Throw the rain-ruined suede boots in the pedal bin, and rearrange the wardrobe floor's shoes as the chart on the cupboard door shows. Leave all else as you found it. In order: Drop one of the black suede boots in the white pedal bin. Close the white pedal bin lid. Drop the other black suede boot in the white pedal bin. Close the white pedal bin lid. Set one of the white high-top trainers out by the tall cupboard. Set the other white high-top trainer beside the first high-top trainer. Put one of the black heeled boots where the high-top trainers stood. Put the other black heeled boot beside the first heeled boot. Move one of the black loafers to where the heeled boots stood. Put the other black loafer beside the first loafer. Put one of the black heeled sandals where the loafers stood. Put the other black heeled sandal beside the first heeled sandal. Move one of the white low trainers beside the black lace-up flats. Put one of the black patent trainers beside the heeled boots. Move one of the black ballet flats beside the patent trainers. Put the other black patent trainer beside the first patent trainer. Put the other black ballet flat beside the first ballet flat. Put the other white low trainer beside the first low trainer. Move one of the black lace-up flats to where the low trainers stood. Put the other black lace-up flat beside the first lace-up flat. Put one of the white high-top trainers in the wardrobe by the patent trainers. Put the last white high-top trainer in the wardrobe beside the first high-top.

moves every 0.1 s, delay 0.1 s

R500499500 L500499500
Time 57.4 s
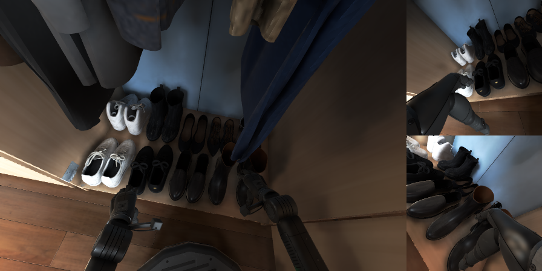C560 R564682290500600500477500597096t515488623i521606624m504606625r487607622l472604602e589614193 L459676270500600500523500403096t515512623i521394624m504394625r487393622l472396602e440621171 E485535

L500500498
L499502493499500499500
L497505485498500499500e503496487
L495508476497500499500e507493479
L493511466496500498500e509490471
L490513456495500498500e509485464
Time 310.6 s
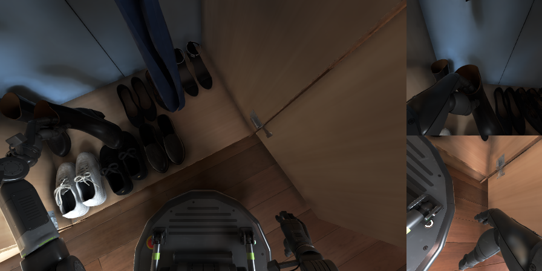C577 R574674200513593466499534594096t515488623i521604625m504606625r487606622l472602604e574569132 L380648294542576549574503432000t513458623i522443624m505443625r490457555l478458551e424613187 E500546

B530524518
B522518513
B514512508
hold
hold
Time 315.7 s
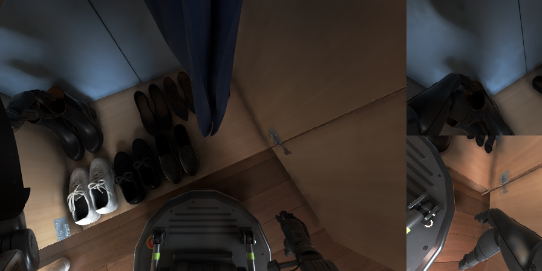C577 R573674200513593466499534594096t515488623i521604625m504606625r487606622l472602604e572569135 L364647310507598521533517407044t515482624i524424625m506424625r490460568l479461559e398604206 E500546

hold
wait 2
Lt500504501i500496501m500498501r500500501
Lt500512502i499489502m499491502r500502512l501502506
Lt500522501i498478501m499480502r499492537l500500526
Lt500525498i497478499m498476500r495457553l497477546
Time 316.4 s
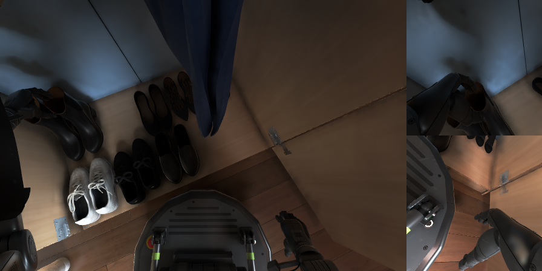C577 R573674200513593466499534594096t515488623i521604625m504606625r487606622l472602604e572569135 L364646310507598521533517407058t515490625i523416627m506418626r490462574l480462563e397604206 E500546

Lm498480498r498434540l491443539
Li499492498r499450518l492436515
Lr501476501l496458497
Lr500489498l500485495
Ll501495497
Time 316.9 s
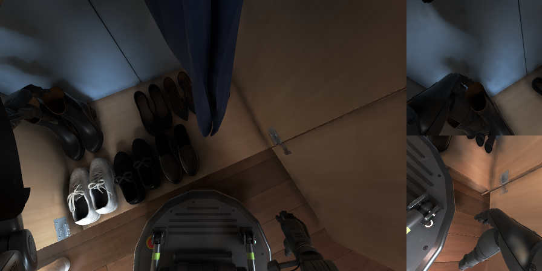C577 R573674200513593466499534594096t515488623i521604625m504606625r487606622l472602604e572569135 L364646310507598521533517407096t515511623i521396625m504394625r488401623l472398604e397604206 E500546

Ll500498499
hold
hold
L504500491500503501500t500491501i500505500m500506500r500505500l500503502
L508501482499507501500l501507504
L511502475499510502500m500506500r500505500l500503502
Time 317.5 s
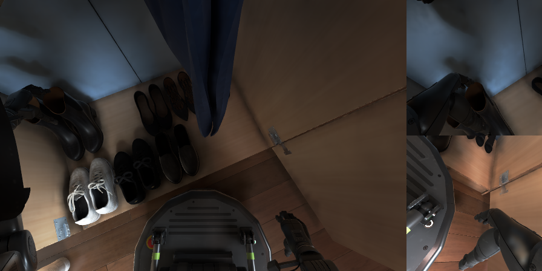C577 R573674200513593466499534594096t515488623i521604625m504606625r487606622l472602604e572569135 L365646309507598521532517407096t515510623i521397625m504395625r487395621l472396603e397604204 E500546

L513501472499512502500m500505501r500505500l500504502
L516502466498515502500m500504500r500505500
L519501462498517502500l500502501
L521499459499518502500t500494501i500494499m500501500e499486464
L523496459500519502500t500499500i500493498e502487465
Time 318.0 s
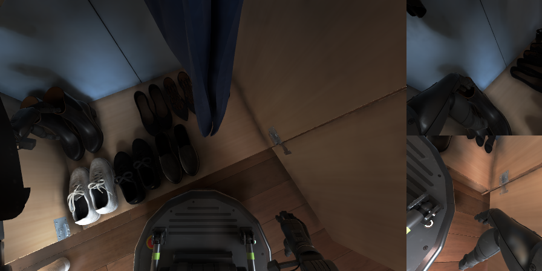C577 R573674200513593466499534594096t515488623i521604625m504606625r487606622l472602604e572569135 L372648293508598516508516402084t515503624i521405627m504404625r487403621l472403606e394598188 E500546

L524496462500519502500t500501500i500497498
L526497465500518501500i500503499
L529501470499516500500i500504500
L531506476499515500500i500503500
L534513484498514499500
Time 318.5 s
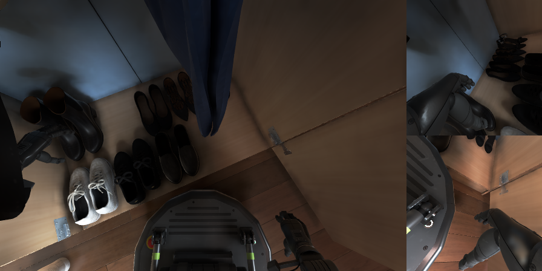C577 R573675200513593467499534594096t515488623i521604625m504606625r487606622l472602604e572570135 L386647273509599513475515404084t515502624i521403625m504404625r487403621l472403606e396592172 E500546

L537517490497513499500
L541523496496511499500
L543527501495510499500
L545527506495511498500
L547525507495511499500
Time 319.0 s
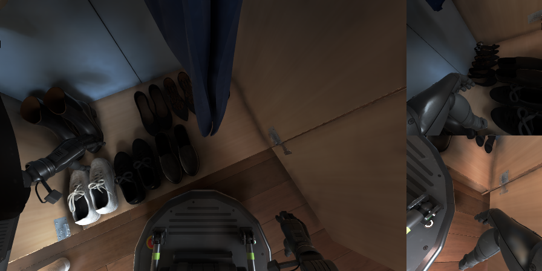C577 R573675200513593467499534594096t515488623i521604625m504606625r487606622l472602604e572569135 L406658269513599505454511412083t515503624i521404625m504404625r487403621l472403606e398594173 E500546

L549523509496511500500e511519521
L551520510497512500500e514520523
L552517510498514501500e514519525
L552514511499514502500
L552511511499514502500
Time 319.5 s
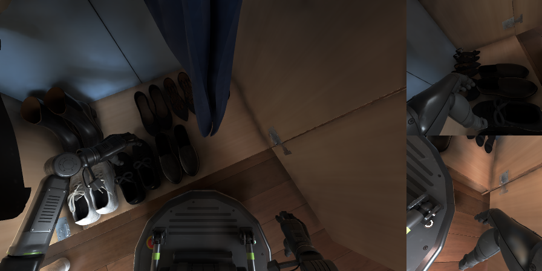C577 R573675200513593466499534594096t515488623i521604625m504606625r487606622l472602604e572570135 L435671273512599494433504426083t515503624i521404625m504404625r487403621l472403606e405606188 E500546

L552508512500515503500
L552505513501516504500
L551504513502516505500
L549504513502516505500e525514529
L544505512503514505500
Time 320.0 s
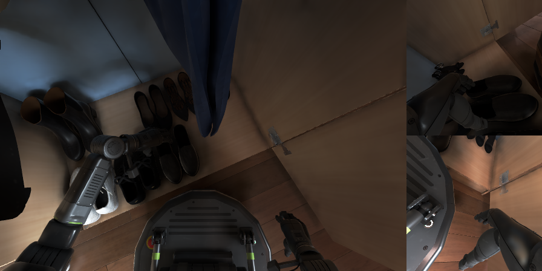C577 R573675200513593466498534594096t515488623i521604625m504606625r487606622l472602604e572570135 L460675280504600493416499445083t515503624i521404625m504404625r487403621l472403606e412612201 E500546

L536510511503512505500
L528515510502510504500
L520519508502508503500
L514520506502505502500
L507521504
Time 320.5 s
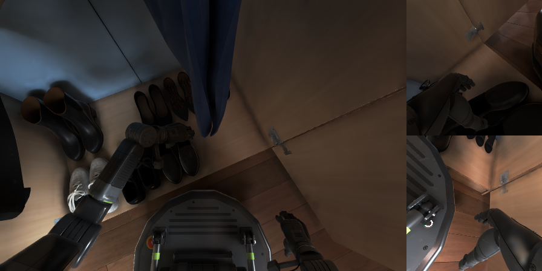C577 R573675200513593466498534594096t515488623i521604625m504606625r487606622l472602604e572569135 L477682285494600496407494464083t515503624i521404625m504404625r487403621l472403606e424617213 E500546

L503520502501501500500
L500513501
hold
hold
hold
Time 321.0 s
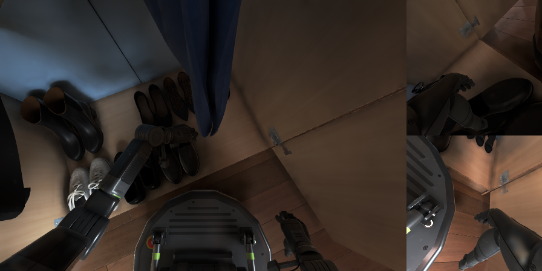C577 R573675200513593466498534594096t515488623i521604625m504606625r487606622l472602604e572569135 L479690287493600498406493467083t515503624i521404625m504404625r487403621l472403606e427617216 E500546

hold
hold
L500500499
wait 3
L500506499t500499500
L500514499
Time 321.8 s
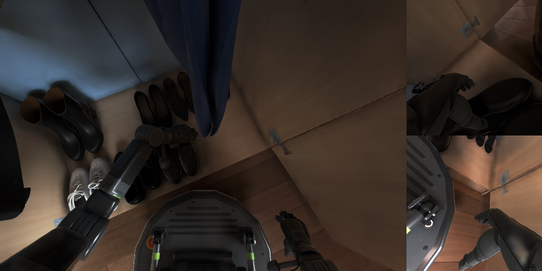C577 R573675200513593466498534594096t515488623i521604625m504606625r487606622l472602604e572569135 L479690286493600498406493467083t515503624i521404625m504404625r487403621l472403606e427617216 E500546

L500520499
L500523500
L500524500
L501522500
L500518500500500500500
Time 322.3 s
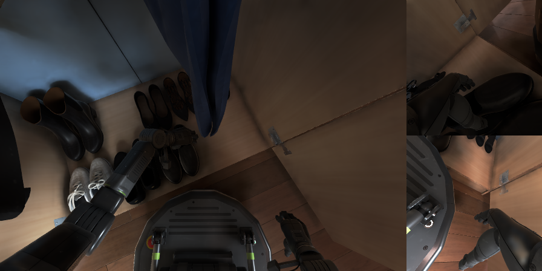C577 R573675200513593466498534594096t515488623i521604625m504606625r487606622l472602604e572569135 L479701286493600498406493467082t515502624i521404625m504404625r487403621l472403606e431617219 E500546

L500514500
L500507499
hold
L499499500
Lt500497500i500503500m500503500r500503500l500502501
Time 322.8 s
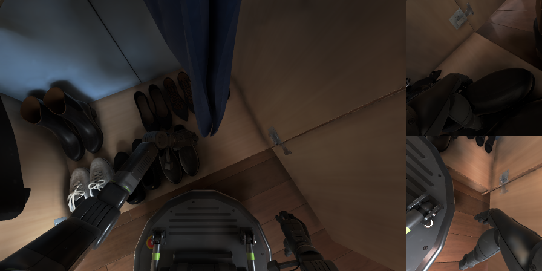C577 R573675200513593466498534594096t515488623i521604625m504606625r487606622l472602604e572569135 L479708286493600498406493467082t515502624i521404625m504404625r487403621l472403606e433618222 E500546

Lt500494500i500505500m500505500r500506500l500504502
Li500505500m500505500
Lt500495500i500505500m500505500r500506500l500504502
Lt500495500i500505500m500505500r500506500l501504501
Lt500495500i500505500m500505500r500505500l501505501
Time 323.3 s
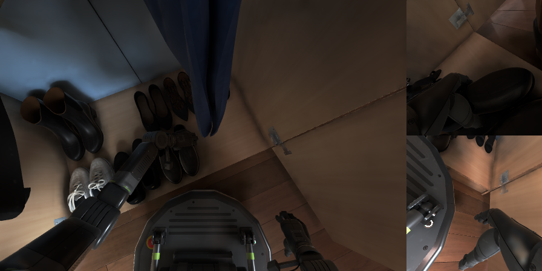C577 R573675200513593466498534594096t515488623i521604625m504606625r487606622l472602604e572569135 L479708286493600498406493467070t515495624i521411625m504410625r487411621l472408608e433617222 E500546

Lt500495500i501500500m500505500r500505500l500504500
Lt500501500m500505500r500505500l499497499
Li500499500m500505500r500505500
Lt500484499i500508500m500503499r500502500l500496499
Lt502466496i499517499m500506499r500503500l500498499
